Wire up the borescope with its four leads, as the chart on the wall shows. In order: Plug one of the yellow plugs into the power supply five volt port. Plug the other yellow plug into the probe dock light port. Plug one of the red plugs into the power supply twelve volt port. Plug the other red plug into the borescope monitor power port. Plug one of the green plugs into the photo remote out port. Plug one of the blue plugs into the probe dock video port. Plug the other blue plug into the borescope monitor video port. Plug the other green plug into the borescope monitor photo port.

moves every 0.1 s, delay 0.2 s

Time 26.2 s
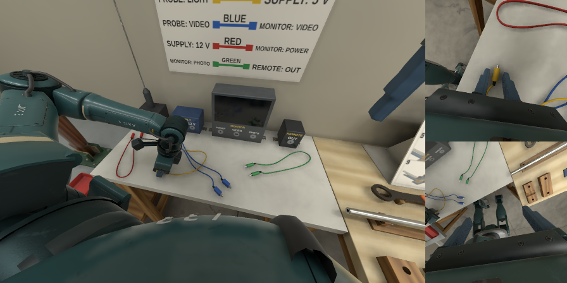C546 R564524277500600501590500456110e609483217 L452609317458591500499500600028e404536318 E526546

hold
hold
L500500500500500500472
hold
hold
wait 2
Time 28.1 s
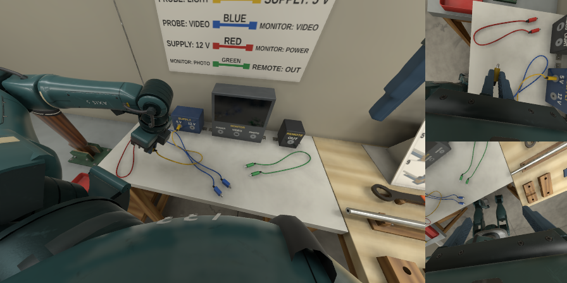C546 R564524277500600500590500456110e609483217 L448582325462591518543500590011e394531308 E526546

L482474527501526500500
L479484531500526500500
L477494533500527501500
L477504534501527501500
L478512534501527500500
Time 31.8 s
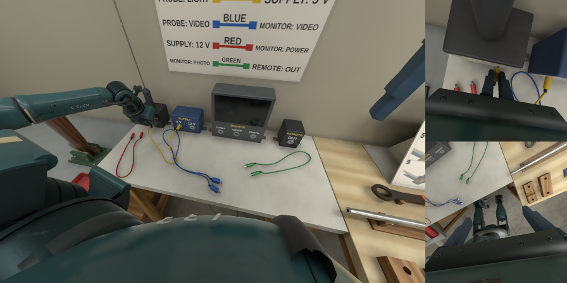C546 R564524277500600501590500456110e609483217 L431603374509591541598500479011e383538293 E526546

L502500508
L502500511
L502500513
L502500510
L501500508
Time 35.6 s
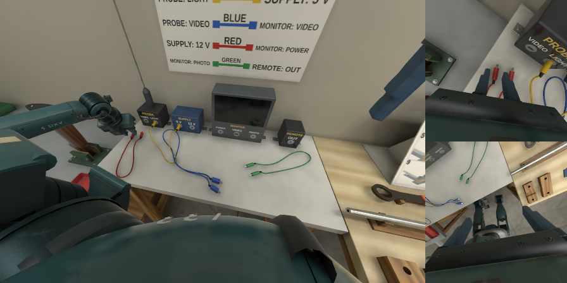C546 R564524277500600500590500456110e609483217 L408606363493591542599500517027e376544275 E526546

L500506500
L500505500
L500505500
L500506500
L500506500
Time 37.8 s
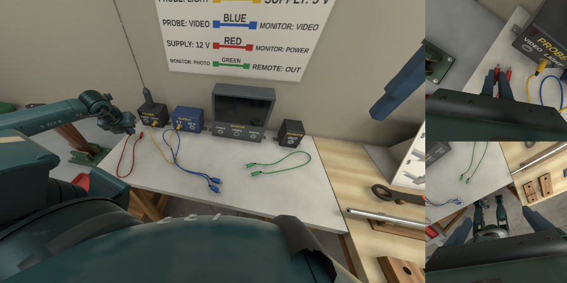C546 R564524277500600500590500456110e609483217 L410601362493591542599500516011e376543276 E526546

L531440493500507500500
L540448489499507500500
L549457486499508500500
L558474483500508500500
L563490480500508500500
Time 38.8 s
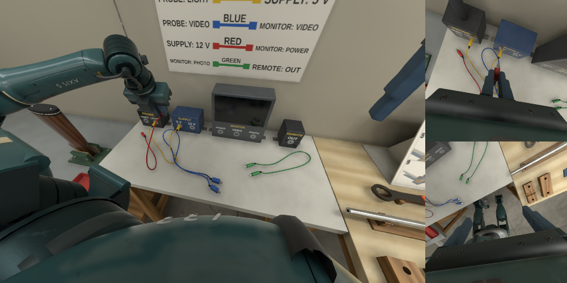C546 R564524277500600500590500456110e609483217 L459572350503591542600501491011e387534299 E526546

L521556515500507499500e517505519
L514549520
L510536523501502500500
L507522520501501500500
L504512515
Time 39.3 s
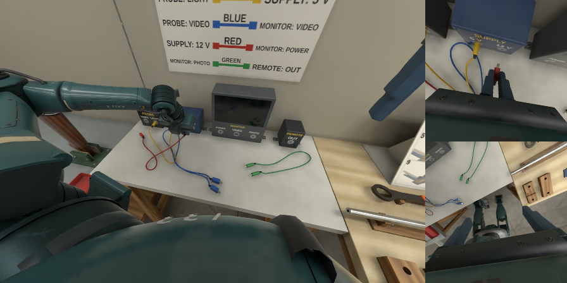C546 R564524277500600501590500456110e609483217 L473598356508591541598500480011e397534312 E526546

L501505509
hold
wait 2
L500499501
L501498503
L502498505
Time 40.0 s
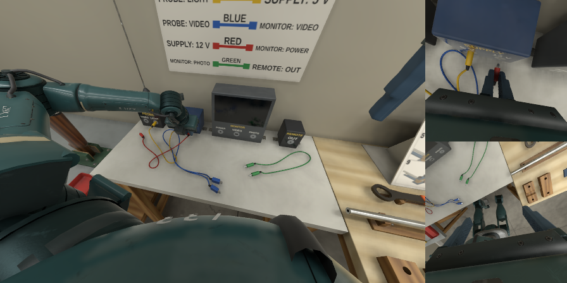C546 R564524277500600500590500456110e609483217 L474603361508591542598500480011e401535315 E526546

L501499506
L501500506
L501500506
L501500505
L501501507
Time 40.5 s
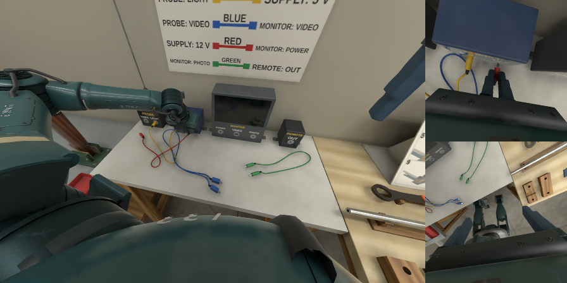C546 R564524277500600500590500456110e609483217 L475603364508591541598500480011e402535316 E526546

L501500508
L500500500500500500500
hold
hold
hold
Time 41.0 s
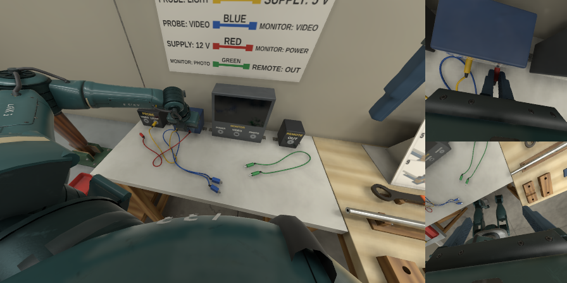C546 R564524277500600501590500456110e609483217 L475602365508591541598500480011e403535317 E526546

L500501500
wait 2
L500500501
hold
L500500503
L500500506
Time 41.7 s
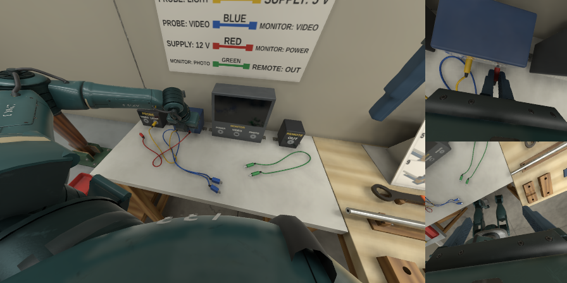C546 R564524277500600501590500456110e609483217 L475603365508591541598500480011e403535317 E526546

L501500508
L501500509
L501500511
L502500513
L502500512
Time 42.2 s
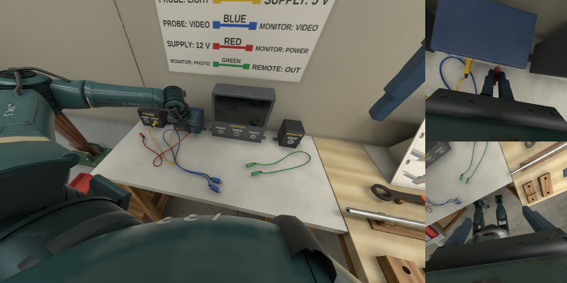C546 R564524277500600501590500456110e609483218 L475602366508591540598500479011e403535318 E526546

L500501501501500500500
L500500501
hold
hold
L500500502
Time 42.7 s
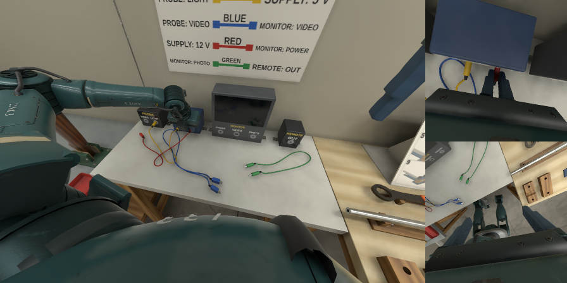C546 R564524277500600500590500456110e609483217 L475602366508591540598501479011e403535317 E526546

hold
L500500501502500499500
L499500500
hold
hold
L499499499500500500516
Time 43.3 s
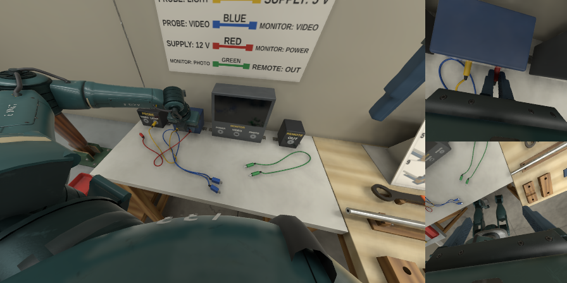C546 R564524277500600500590500456110e609483217 L475603366509591541598500479011e403535317 E526546

hold
hold
hold
hold
hold
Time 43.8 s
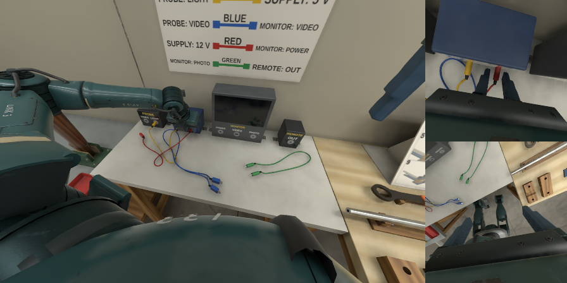C546 R564524277500600500590500456110e609483217 L475602366509591541598500479027e402535317 E526546

L497491496
L491482492500498500500
L477476490500492500500
L465477491500485500500
L457484494500479500500
L455491498500476501500
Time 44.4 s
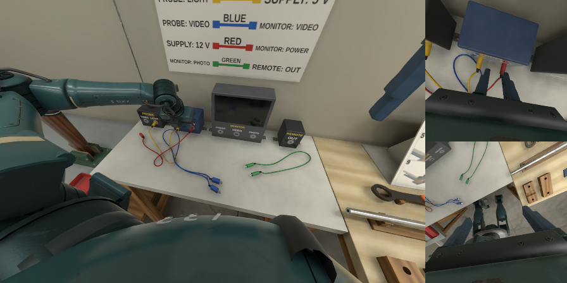C546 R564524277500600500590500456110e609483217 L468595363506590542599500487027e398534313 E526546

L454497501499475501500
L454500502499475500500
L454502503500475500500
L454504503500474500500
L455508503500474500500
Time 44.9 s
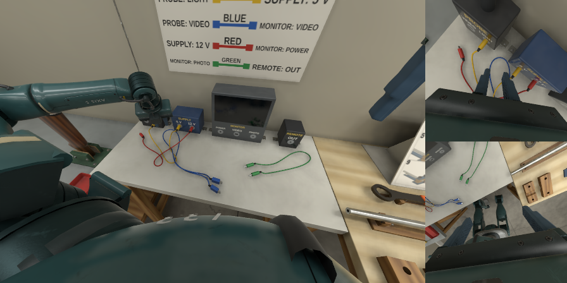C546 R564524277500600500590500456110e609483217 L444591362487591540595500530027e389536302 E526546

L456512503500475500500
L462518502500479501500
L469522502500484501500
L481522501500491500500
L492516500
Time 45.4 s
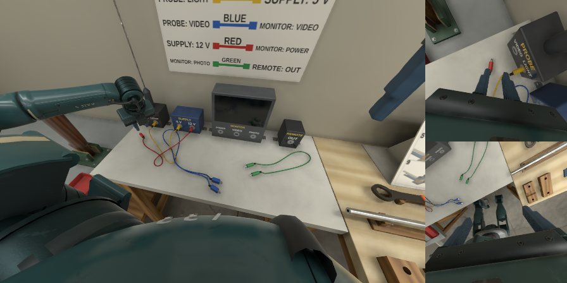C546 R564524277500600501590500456110e609483217 L422598363471591531574500568027e384537295 E526546

L498509500
hold
hold
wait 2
L501500500500500500497
L501502499500501500497
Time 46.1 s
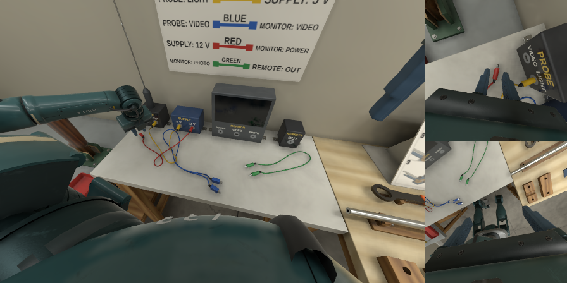C546 R564524277500600500590500456110e609483217 L418604363470591530570500571027e384538295 E526546

L501504499
L500506499
L500506500
L500506500
L500506500
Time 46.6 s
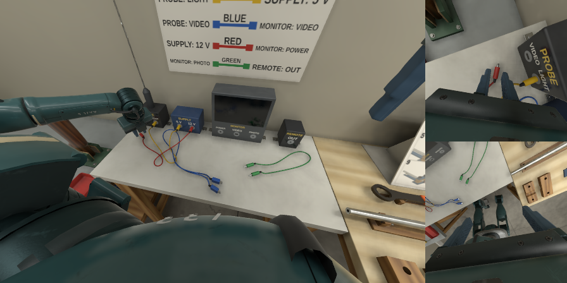C546 R564524277500600500590500456110e609483217 L419605363470591530571500571024e384538295 E526546

L500506500
L500506500
L500506500
L500506500
L500505500
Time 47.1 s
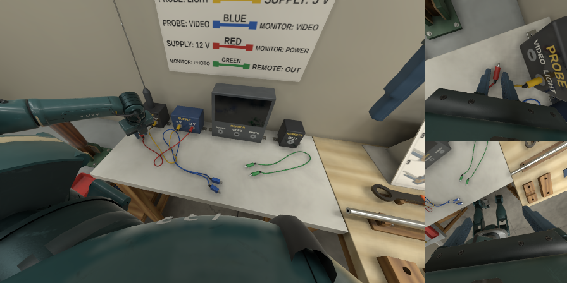C546 R564524277500600500590500456110e609483217 L419609363470591530571500571024e385538296 E526546

L500505500
L500500500
hold
hold
hold
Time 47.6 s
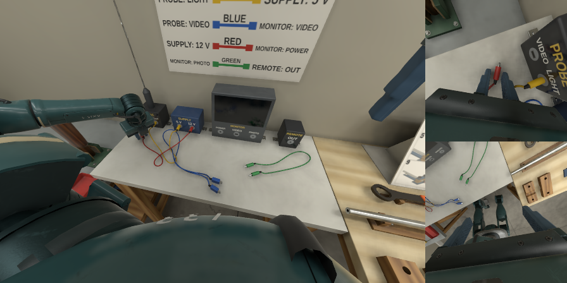C546 R564524277500600501590500456110e609483217 L419610363470590530571500571024e385538296 E526546

hold
hold
L500500500500500500476
hold
hold
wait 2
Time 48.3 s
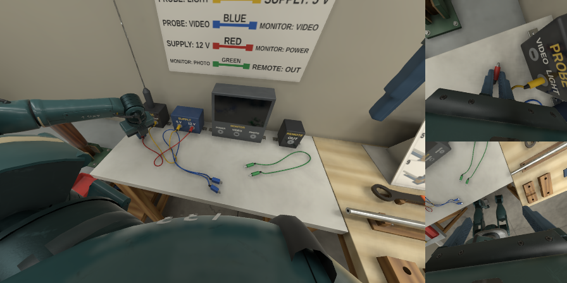C546 R564524277500600500590500456110e609483217 L419610363470591530571500571011e385538296 E526546

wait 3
L500494500
L499489500
L499485500
L500485500
L501490500
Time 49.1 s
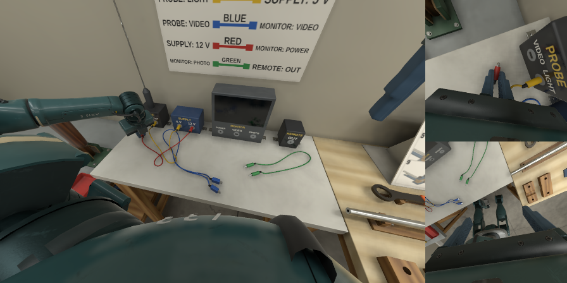C546 R564524277500600500590500456110e609483217 L418607363470591530571500571011e384538295 E526546

L500496500
hold
hold
L504487500
L509471499500502500500
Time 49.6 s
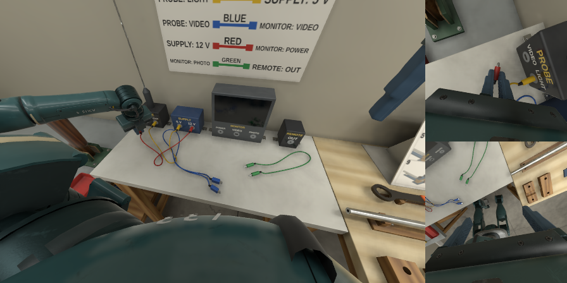C546 R564524277500600500590500456110e609483217 L419603363470591530571500571011e384538295 E526546

L518454497500506500500
L526445494500511500500
L534444492500515500500
L541448489500517500500
L549457486499517501500
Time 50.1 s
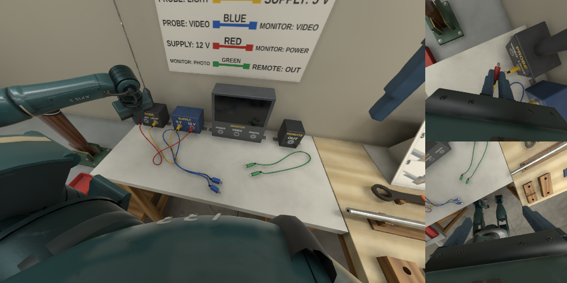C546 R564524277500600500590500456110e609483217 L428583361474591533578500562011e385536296 E526546

L555466483499517501500
L561478481500517500500e525485530
L563489479500517499500e529483530
L565498478500517500500
L565506478499517500500
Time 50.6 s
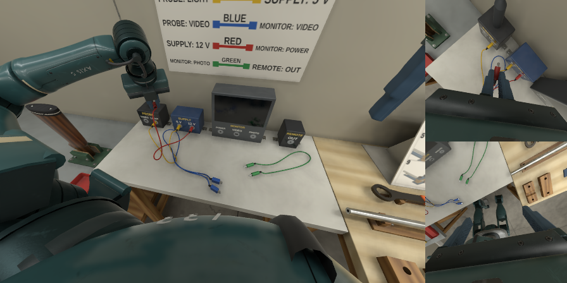C546 R564524277500600500590500456110e609483217 L452565354484591539593500537011e393531307 E526546

L564514481499517500500
L561523484500517499500
L553536491500517499500e535507521
L544548497500518499500e527514515
L532556506500517499500e518520509
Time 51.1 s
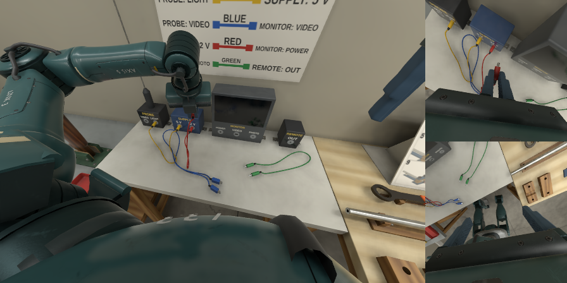C546 R564524277500600500590500456110e609483217 L489571343498591542600501504011e418528326 E526546

L524557513500515499500
L517548520500510499500
L512536522500505499500
L508524520
L504513515
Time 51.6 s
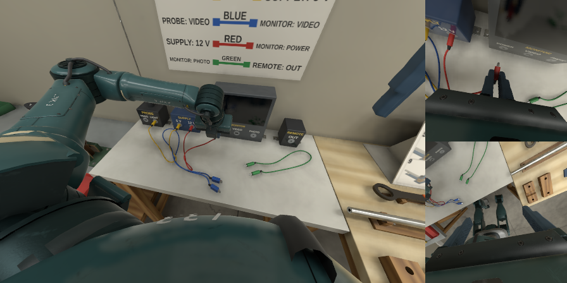C546 R564522277500600501590500456110e609483217 L503594347508591541598500480011e425535329 E526546

L501505509
hold
hold
hold
L500500501
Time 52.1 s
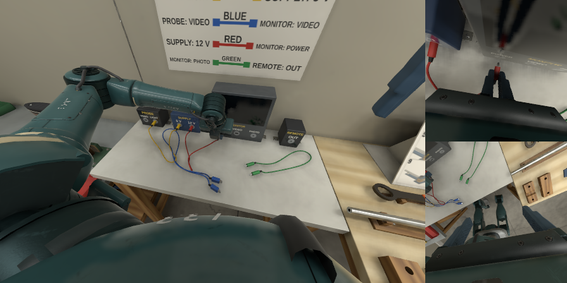C546 R564523277500600501590500456110e609483217 L506601354509591541598500479011e427538330 E526546

L501500502
L502500504
L502500505
L502499505
L501499506
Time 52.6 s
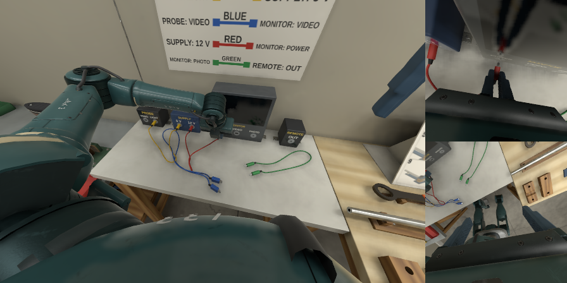C546 R564523277500600500590500456110e609483217 L506601355509591541598500479011e427538330 E526546

L501500506
L501500506
L501500507
L502500508
L502500509
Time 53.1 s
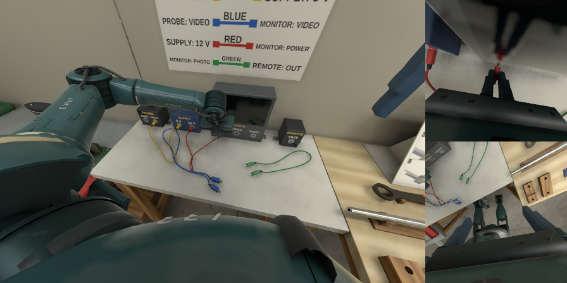C546 R564523277500600501590500456110e609483218 L507601357509591540598500479011e428538331 E526546

L500500500501500500500
hold
hold
hold
hold
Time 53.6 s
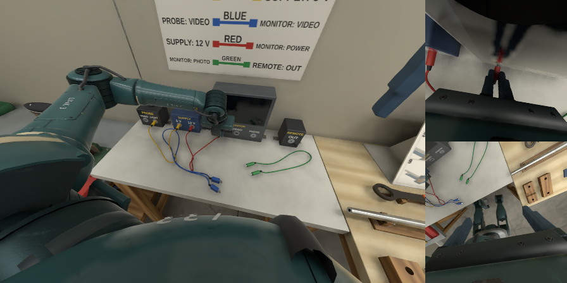C546 R564523277500600500590500456110e609483217 L507601358509591541598500479011e428538330 E526546

L500500500
L500500502
L501500505
L502500509
L502500512
L502500514502500499500
hold
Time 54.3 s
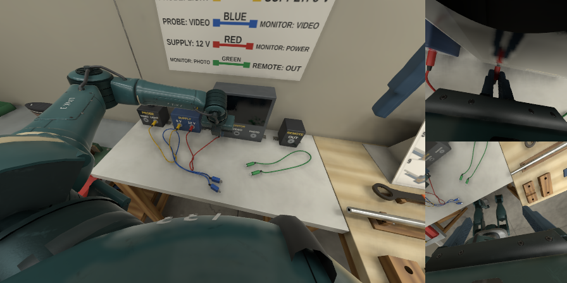C546 R564523277500600501590500456110e609483218 L507601358509591539598500479011e429538331 E526546

L501500508
L500500503
L499500500
L499500499
hold
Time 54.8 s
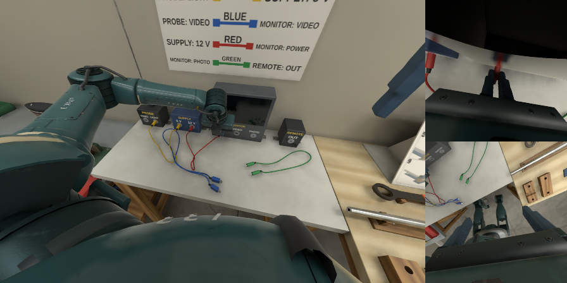C546 R564523277500600501590500456110e609483218 L507601359509591540598500479011e429538331 E526546

hold
L499499499500500500516
hold
hold
L500500500
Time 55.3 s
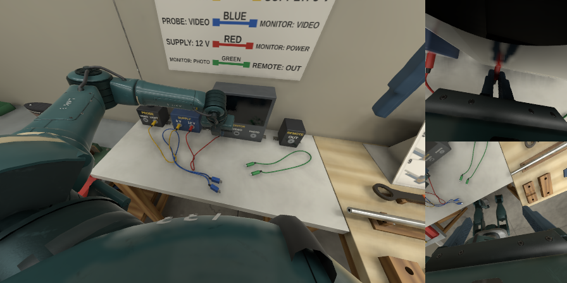C546 R564523277500600500590500456110e609483217 L507601359510591541598499479016e428538330 E526546

hold
hold
hold
L501490494
L502481487500498500500
L505478483500489500500
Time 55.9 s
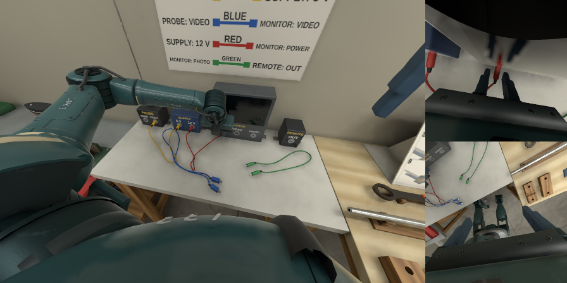C546 R564523277500600500590500456110e609483217 L507601358509591541598499479027e428538330 E526546

L508482481500480500500
L511487483500475500500
L511492485500474501500
L510495486500473500500
L511496486499473500500
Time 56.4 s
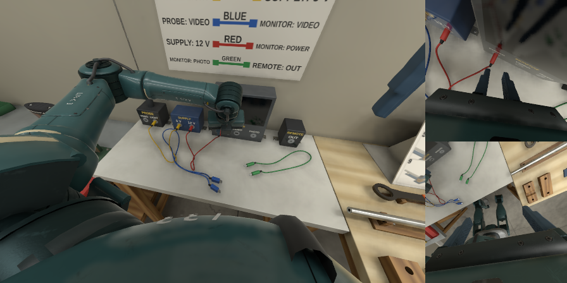C546 R564523277500600500590500456110e609483217 L511592350497591542600499508027e436535333 E526546

L511497486499473500500
L512498486500473500500e533493500
L512500487500473500500e533484498
L513500488500473500500e533480496
L513501487500473500500e529483495
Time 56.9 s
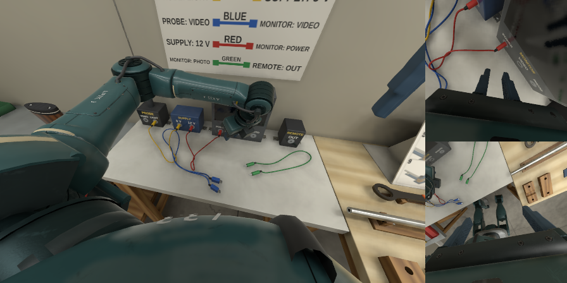C546 R564523277500600500590500456110e609483217 L517590342477591535584500555027e454535334 E526546

L513501487500473500500e529482493
L512502487500473499500e526487493
L513502488500473499500e524494493
L513503488500474500500e522496493
L513504487500474500500e521497493
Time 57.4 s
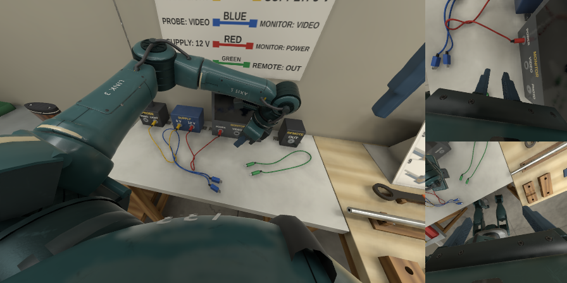C546 R564523277500600500590500456110e609483217 L524591335463591520547500588027e470525331 E526546

L512504487500473500500
L512506488500473499500
L512508489500473499500
L512510489500474500500
L511513489500476500500
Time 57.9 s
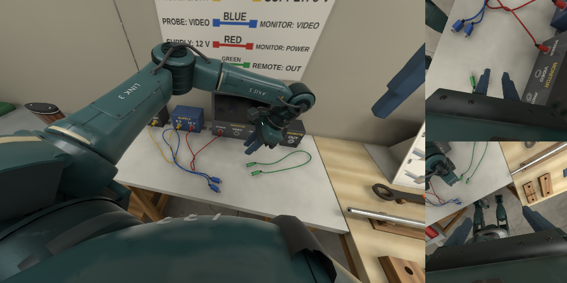C546 R564523277500600500590500456110e609483217 L531594328458591498494500600027e481527328 E526546

L509517491500480500500
L506517494500488499500
L503516497
L501510499
hold
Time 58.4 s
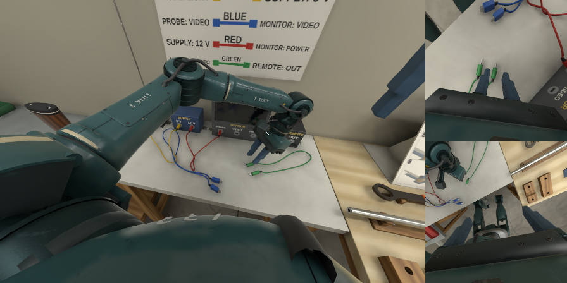C546 R564523277500600500590500456110e609483217 L535601324461591486466500594027e484533327 E526546

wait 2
L501501500
L502503500499501501500
L502505500
L501505500
L500506500
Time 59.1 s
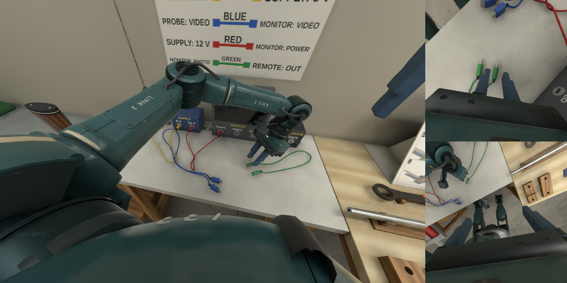C546 R564523277500600500590500456110e609483217 L536603324460591486467500594027e485534326 E526546

L500506500
L500506500
L500506500
L500506500
L500506500
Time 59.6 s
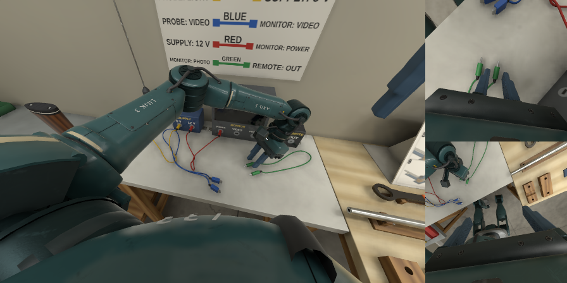C546 R564523277500600500590500456110e609483217 L536606324460590486467500594027e486536326 E526546

L500506500
L500506501
L500500500
hold
hold
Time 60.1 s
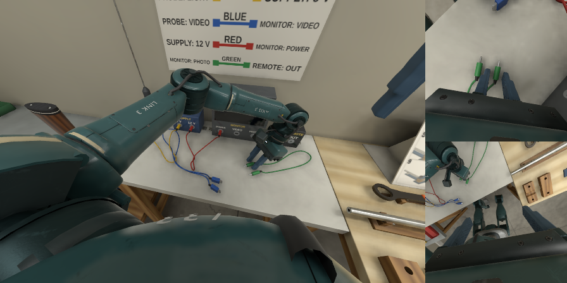C546 R564523277500600501590500456110e609483218 L536609324460590486467500594027e487538326 E526546

hold
hold
hold
L500500500500500500473
hold
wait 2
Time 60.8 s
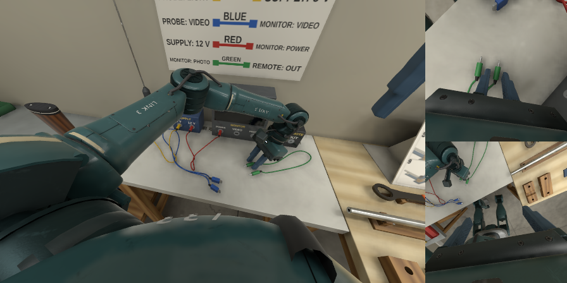C546 R564523277500600500590500456110e609483217 L536609324460590486467500594016e486538326 E526546

hold
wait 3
L499494500
L499489500
L500485501
L500485500
